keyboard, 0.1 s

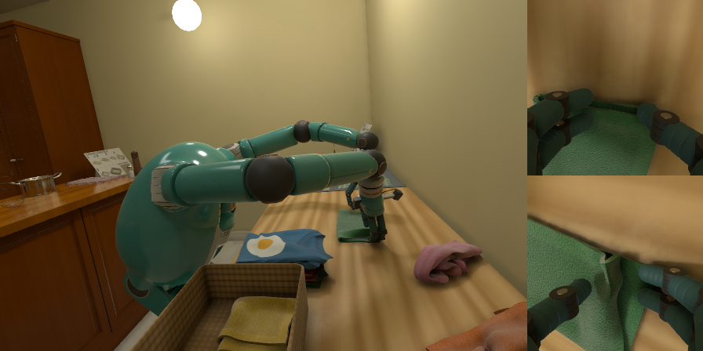R 272 347 788, 10 91 40, 6 40 -92, 39, tips 0 -29 145, 12 28 146, -12 27 146. L 320 346 1009, -15 99 3, 96 15 -23, 37, tips 0 28 145, 12 -26 146, -12 -26 146. Base. Camera 1156, -2 18 98, 99 12 0

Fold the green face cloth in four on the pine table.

R> d1 r3 s1 k2 z3 middle 0 1 1 L> r3
